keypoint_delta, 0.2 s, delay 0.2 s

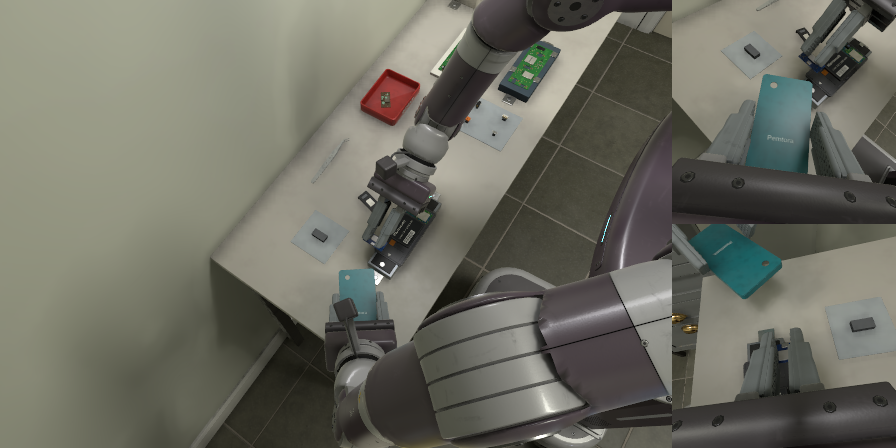R 19 768 320, -46 64 -62, -81 0 59, 15. L -13 738 194, -3 64 77, 100 1 3, 57. Base. Camera 836, -6 91 41, 100 6 0

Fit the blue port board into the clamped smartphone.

R529520491489498508512498490 L500500500489500500509500500 B500500500
